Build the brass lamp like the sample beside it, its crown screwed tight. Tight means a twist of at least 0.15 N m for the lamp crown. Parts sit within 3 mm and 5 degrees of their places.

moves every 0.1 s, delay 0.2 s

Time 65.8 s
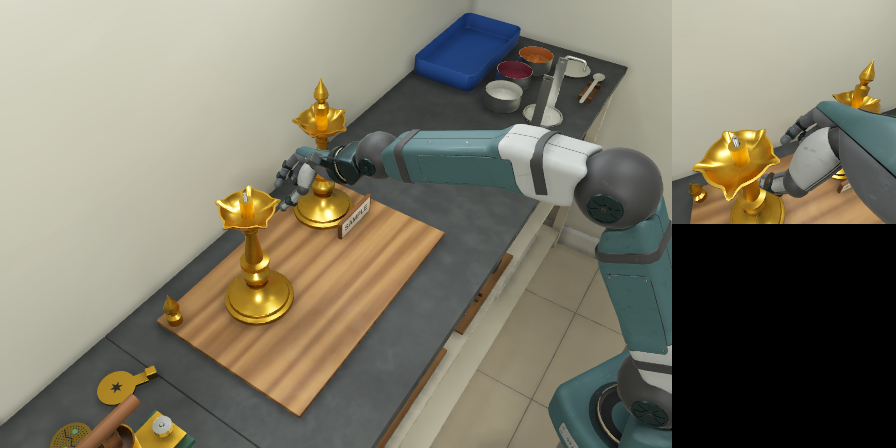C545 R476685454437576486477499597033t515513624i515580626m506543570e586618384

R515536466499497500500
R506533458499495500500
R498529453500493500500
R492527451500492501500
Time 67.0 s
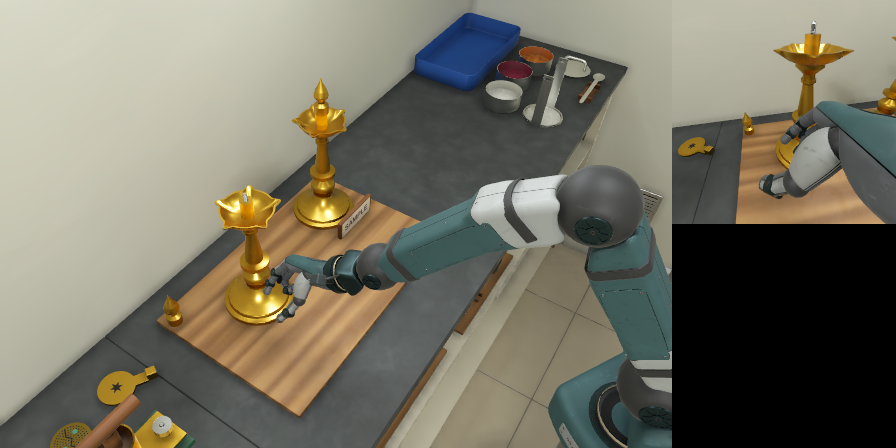C545 R464720417441575471457500590034t515513624i515580626m506544574e569627382

R451520519
R451519521500501502500
R452519523
R452519524
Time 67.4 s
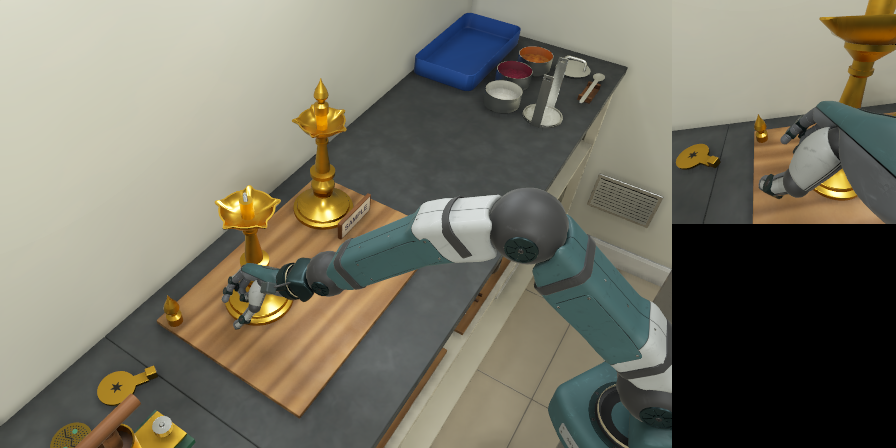C545 R443729422441575470455500589034t515513624i515581626m506544574e554642387

R453520525500501501500
R455520524
R463519520
R474516515
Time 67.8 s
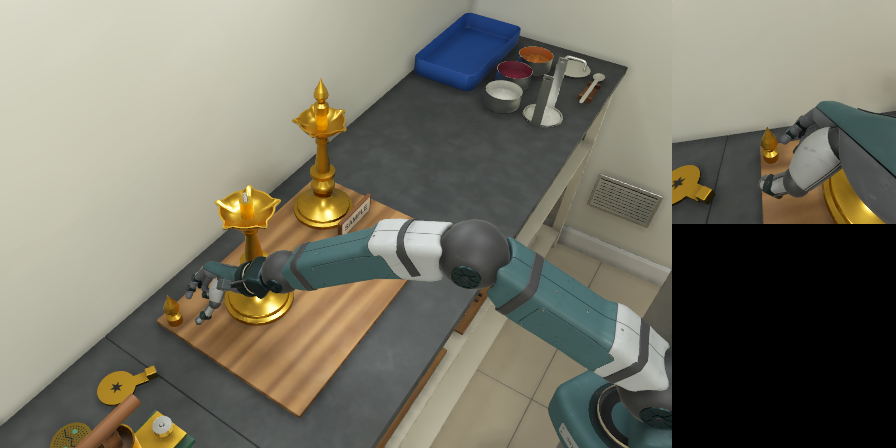C545 R423738431440574470456501590034t515513624i515581626m506544574e542666392

R487509509
hold
hold
hold
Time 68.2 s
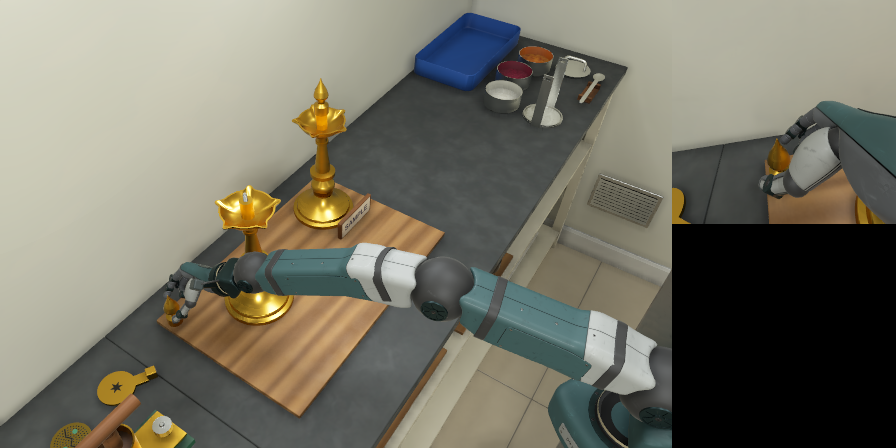C545 R413744435440574470456500590034t515513624i515581626m506544574e538680394

hold
hold
R500500501
hold
R500500501
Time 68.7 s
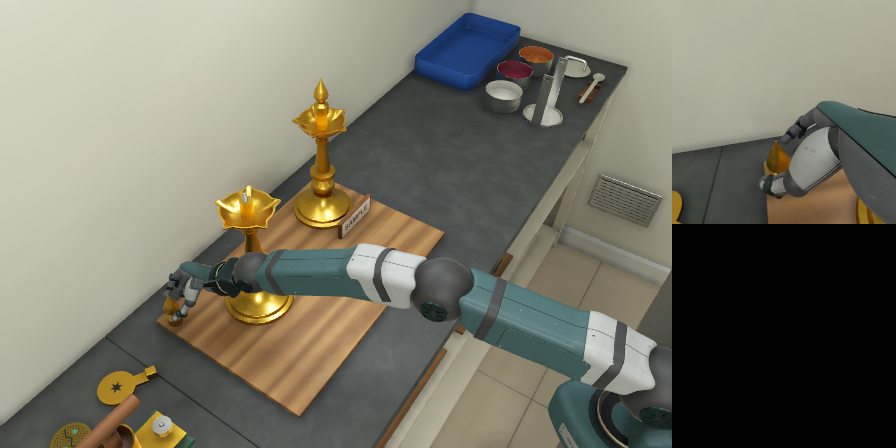C545 R413744435439574471456500590034t515513624i515581626m506544574e538680394

hold
hold
hold
R500507500t500505500i500495500
R500514500
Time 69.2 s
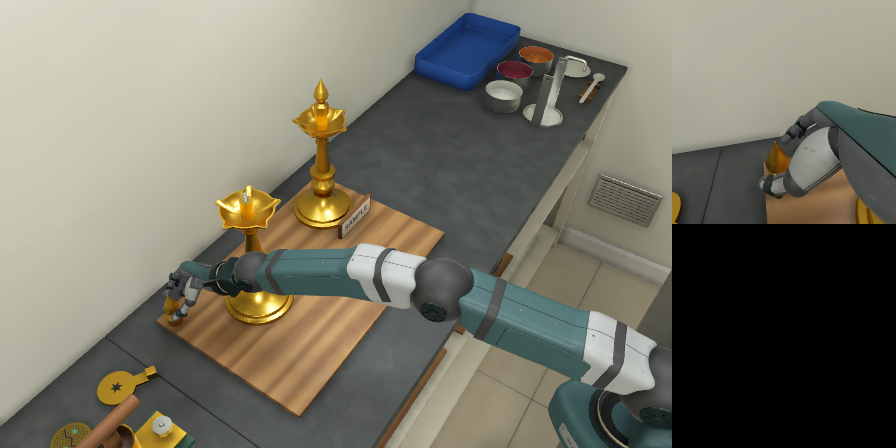C545 R413744436439574471457500590034t515513624i515581626m506544574e538680394

R501519500t500505500i500495500
R501519500t500504500i500495500
R501516500t500504500i500494500
R500512500t500504500i500494500
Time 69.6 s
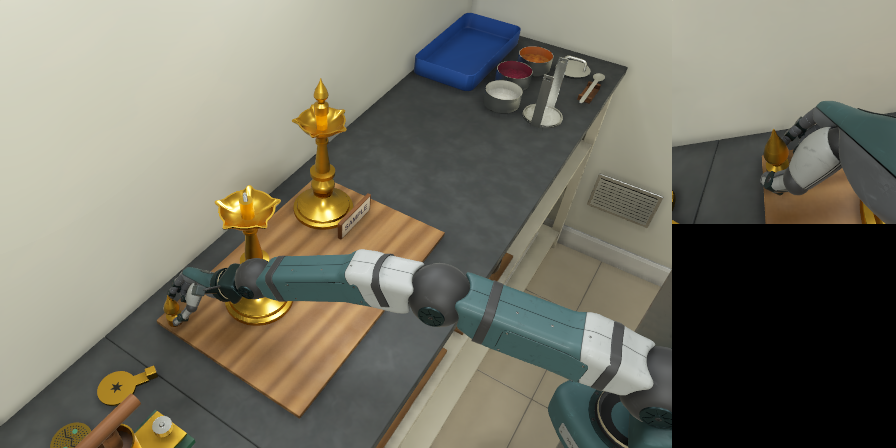C545 R414750436439574471457500590025t515518624i516575626m506544574e537685394

R500506500t500504500i500494500
Rt500504500i500494500
Rt500505500i500494500
Rt500505500i500499500
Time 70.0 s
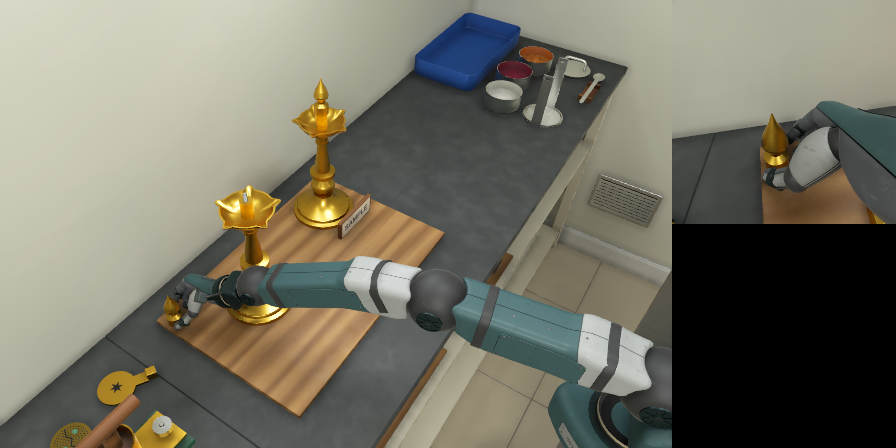C545 R414754436439574471457500590018t515523625i516568626m506544574e537687395

Rt500506499i500493498
Rt501515496i502483495m500500497
Rt502524492i504473490
Rt502526491i504473489m500500497
Rt503528491i505472489m500500497
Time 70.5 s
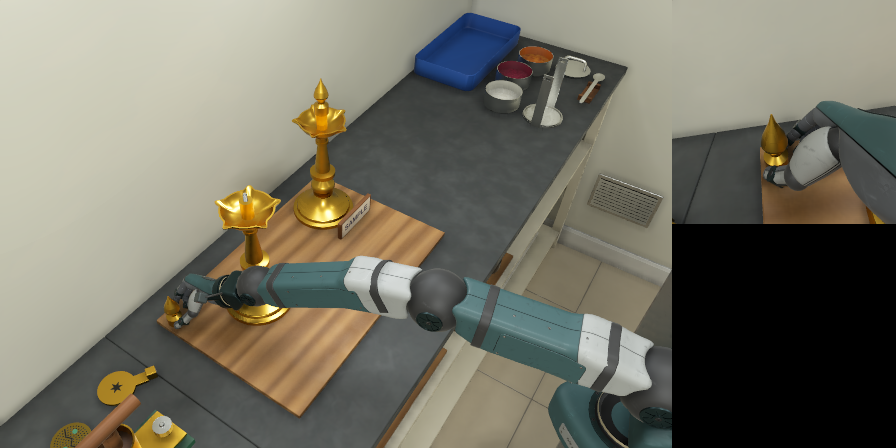C545 R414754436439574471457500590014t515525624i515565626m506544572e537687395

R500499500m500500497
R502493498m500500497
R506485494t503529490m500500497
R516474485500499500500
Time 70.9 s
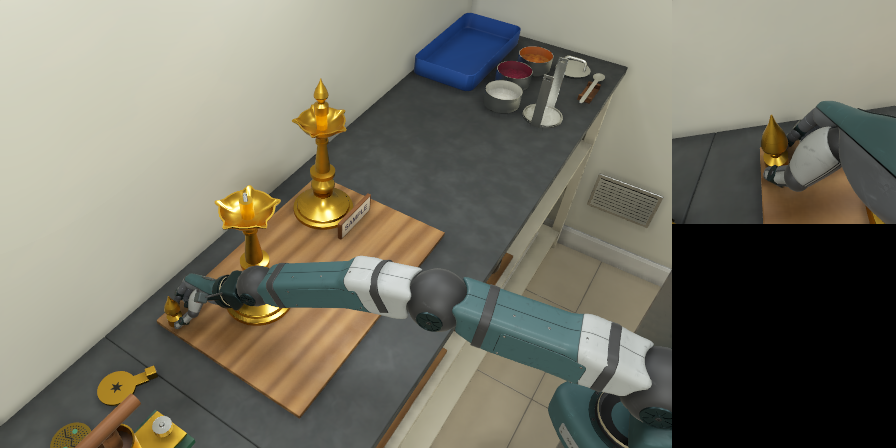C545 R414753436439574471457500590014t515525625i515564625m506544568e537686395

R527468476500498500500m500500497
R534467471500498500500
R536469468500498500500m500500497
R535468469500498500500
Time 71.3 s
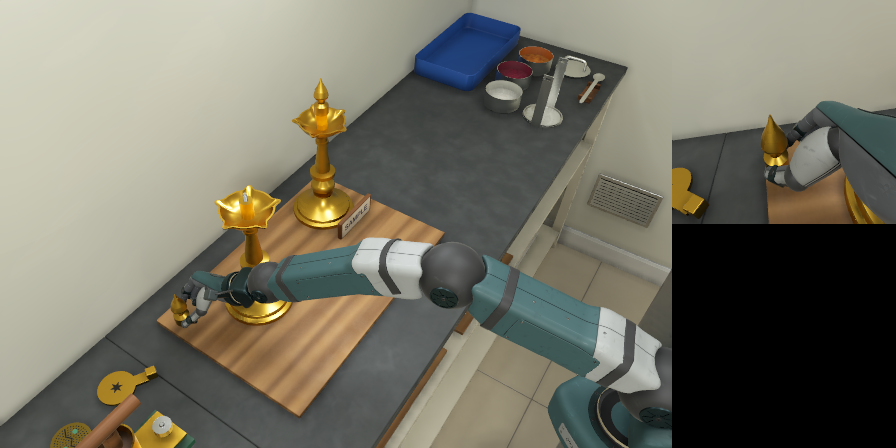C545 R424742427439573470455500589014t515526624i515565626m506544565e542662391

R533465471500498499500
R529460475500498499500m500501499
R526455479500498499500
R521451484
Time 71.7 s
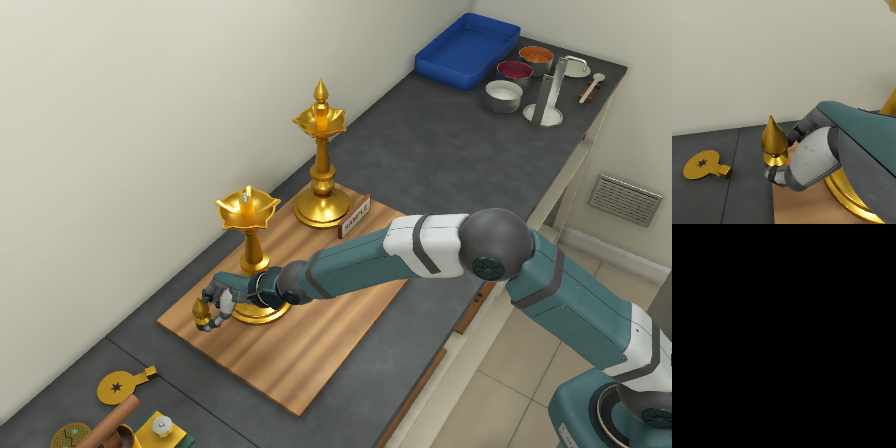C545 R439726415440573468452499588014t514526624i515565626m506544563e554642385

R518448488
R514446494
R512445501500501500500
R510447510500502500500
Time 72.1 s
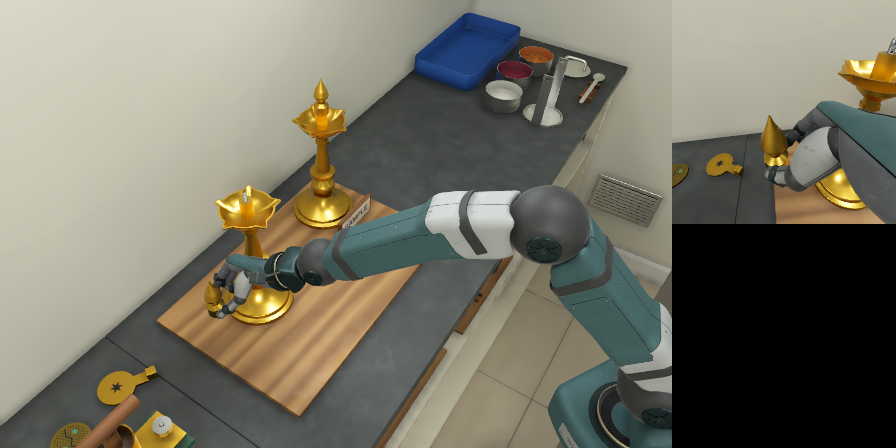C545 R446707412441574467452500587014t514526624i515565626m506545562e566628379

R511450519500504500500
R511456529500505500500
R511462537500506500500
R509470544500507500500
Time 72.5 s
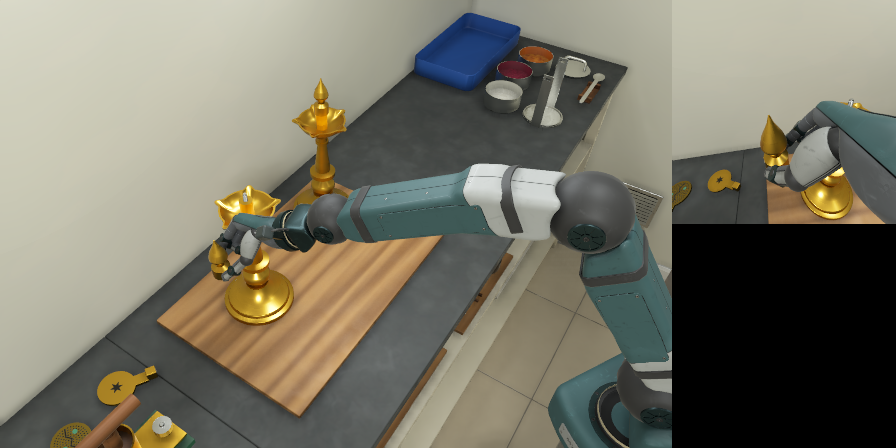C545 R450687419439574471456500590014t514526624i515565626m506545562e575622379

R509477548500508500500
R509482551500508500500
R510486550500508500500
R509492540500506500500
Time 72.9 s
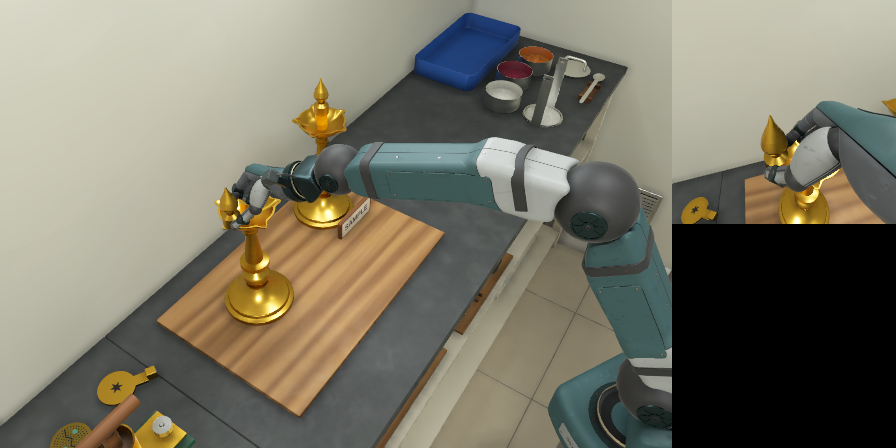C545 R454676439437574477466500594014t514526624i515565626m506545562e576623384

R507498526500504500500
R504500513
hold
hold
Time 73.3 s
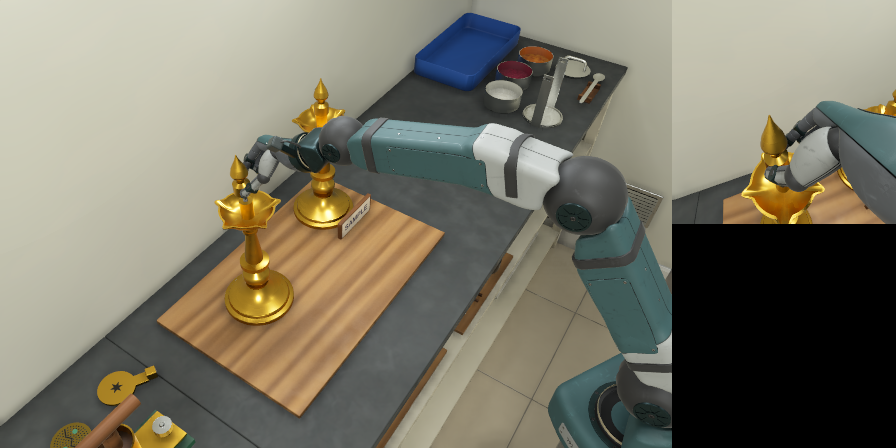C545 R456675451435574481472500596014t514526624i515565626m506545562e575625388

hold
R501499500
R501501500
R501503501
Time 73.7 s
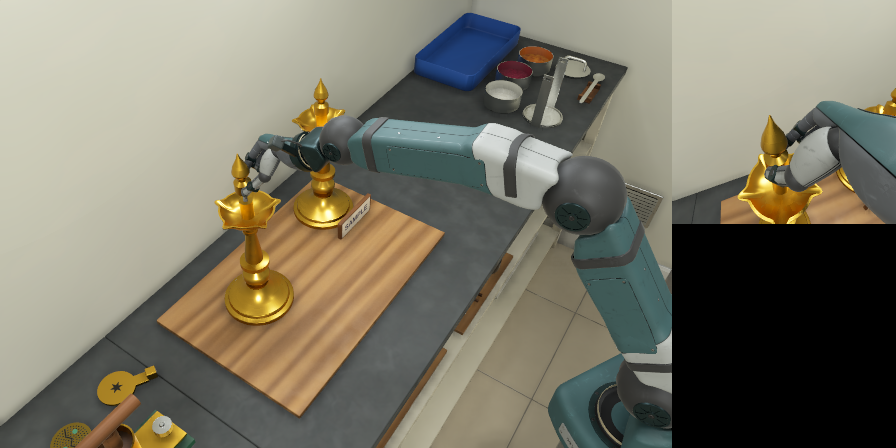C545 R456675451435574481472500596014t514526624i515565626m506545562e575625388

R501505501
R501505501500500501500
R501505500
R501505499500500500500
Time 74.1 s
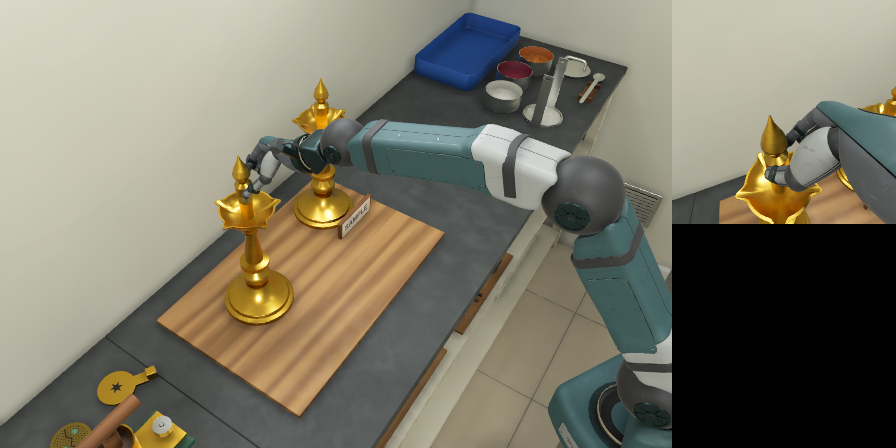C545 R456677452435574482472500596014t514526624i515565626m506545562e575625388

R500505499
R500505500
R500504500
R501502500
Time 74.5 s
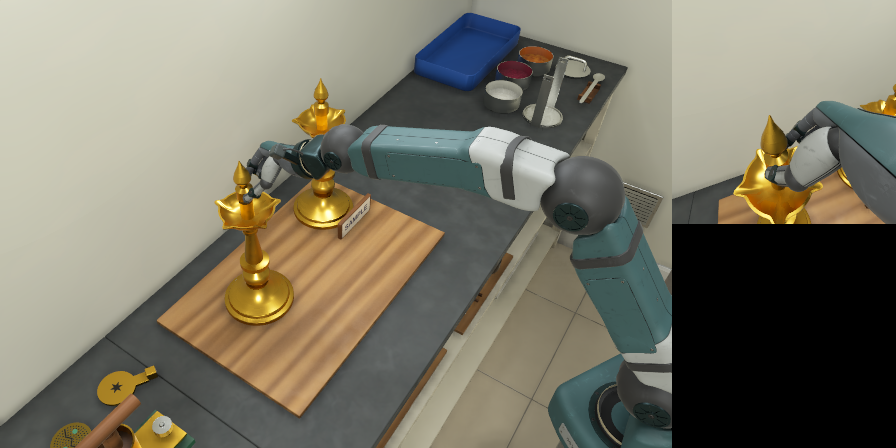C545 R456680452435574481472500596014t514526624i515565626m506545562e574626388

hold
hold
R501500500t503520494i503480493
R502500500t501506499i501494499
R505499501499502503500t500499500i500501500
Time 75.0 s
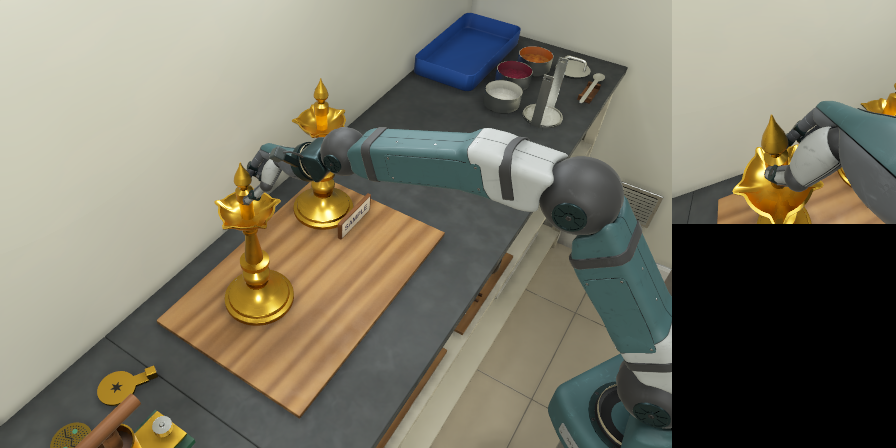C545 R456680452435574482472500596014t515526624i515565626m506545562e574626388

R507498501498504506500t499497500i500503500
R511497501498506510500t499495500i500506500m500500501
R512497500497507514500t500488499i500514499m500499505
R512496497497507516500t500492500i500511500m500498507
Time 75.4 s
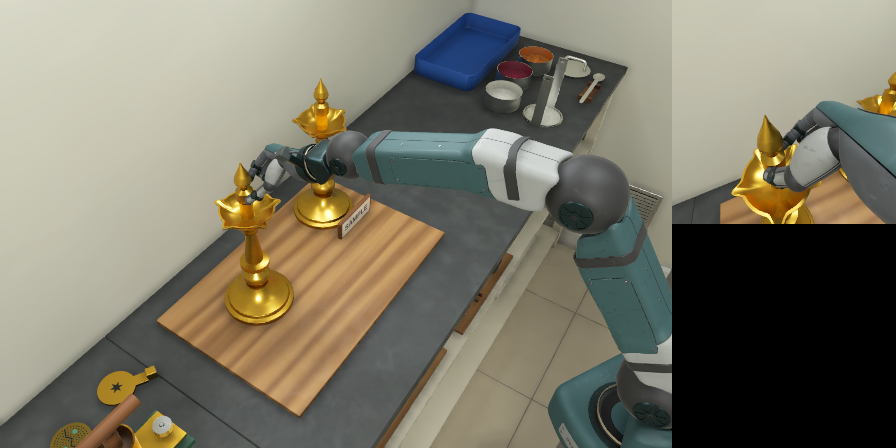C545 R459680452428568484477500597019t515522625i515569626m506545563e577624387

R511496495497506516500i500506500m500498507
R511496494498505516500m500500506
R511495493498504517500t500501500i500499500m500501504
R510495492498504517500m500501503
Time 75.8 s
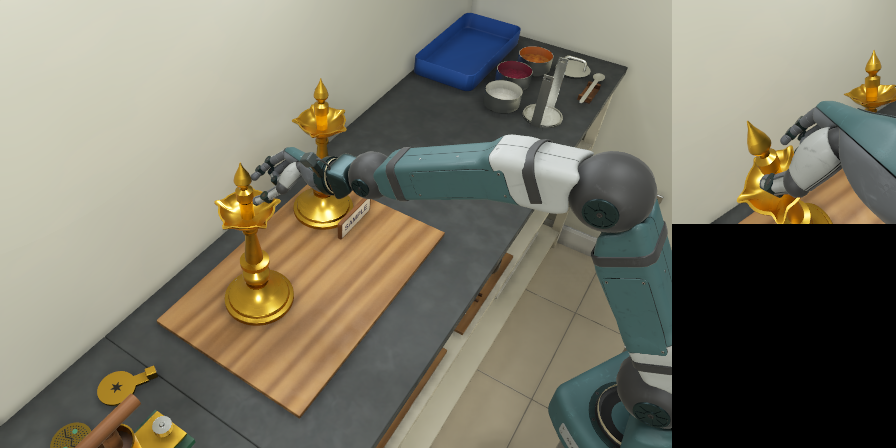C545 R463677451413549488486500599032t515514624i515579626m506543571e582620384

R509495491498503517500
R509496491498502517500
R509496490498501518500
R508496490499501517500
